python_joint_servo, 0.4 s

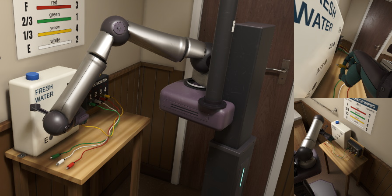R joints -53 76 22 69 112 -104 -2, 414 335 906, 48 -37 -79, 18 -85 50, 1, tips 17 36 106, 18 57 107, 6 46 62, -10 43 56, -22 42 51. Torso joints 775. Base. Camera -423 996 1420, 56 -75 -35, -78 -62 8
arm.servo_j([-0.934, 1.325, 0.376, 1.212, 1.954, -1.817, -0.034])
arm.gripper.move(0.001)
arm.move_thumb(0.017, 0.036, 0.106)
arm.move_index(0.018, 0.057, 0.107)
arm.move_middle(0.006, 0.046, 0.062)
arm.move_ring(-0.010, 0.043, 0.056)
arm.move_little(-0.022, 0.042, 0.051)
torso.move(0.775)
base.move(0.000, 0.000, 0.000)

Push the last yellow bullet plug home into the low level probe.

arm.servo_j([-0.913, 1.365, 0.372, 1.101, 1.958, -1.831, -0.100])
arm.gripper.move(0.000)
arm.move_thumb(0.019, 0.048, 0.099)
arm.move_index(0.020, 0.046, 0.100)
arm.move_little(-0.022, 0.043, 0.050)
